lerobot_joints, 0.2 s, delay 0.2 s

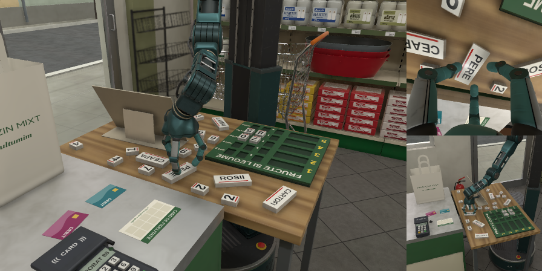R joints -53 38 44 -31 -106 -54, 394 322 42, 0 0 -100, -24 97 0, 55, tips 0 -36 152, 32 18 153, -31 18 152. Torso joints 811. Base. Camera 777 1031 500, -49 -76 -42, -84 54 0
{"j1.pos": -52.7, "j2.pos": 37.5, "j3.pos": 44.0, "j4.pos": -31.4, "j5.pos": -106.4, "j6.pos": -53.6, "grip.pos": 37, "thumb_x.pos": 0.0, "thumb_y.pos": -35.7, "thumb_z.pos": 152.4, "index_x.pos": 31.6, "index_y.pos": 18.2, "index_z.pos": 152.5, "middle_x.pos": -30.8, "middle_y.pos": 17.8, "middle_z.pos": 152.3, "t1.pos": 811.3, "forward.pos": 0.0, "left.pos": 0.0, "turn_left.pos": 0.0}

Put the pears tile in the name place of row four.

{"j1.pos": -52.7, "j2.pos": 39.3, "j3.pos": 37.3, "j4.pos": -30.8, "j5.pos": -102.1, "j6.pos": -51.0, "grip.pos": 45, "thumb_x.pos": 0.0, "thumb_y.pos": -42.0, "thumb_z.pos": 152.4, "index_x.pos": 36.6, "index_y.pos": 21.3, "index_z.pos": 152.5, "middle_x.pos": -36.8, "middle_y.pos": 20.8, "middle_z.pos": 152.3, "t1.pos": 811.3, "forward.pos": -0.2, "left.pos": 0.0, "turn_left.pos": 0.0}
